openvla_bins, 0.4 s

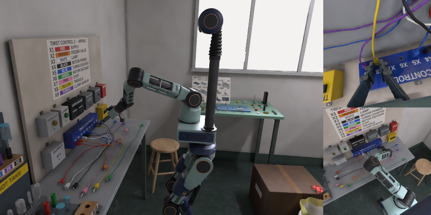R -449 119 1743, -77 57 29, -13 30 -95, 15. Base. Camera 744, 2 -95 -30

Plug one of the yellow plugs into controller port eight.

116 128 130 128 128 128 0 128 128 128
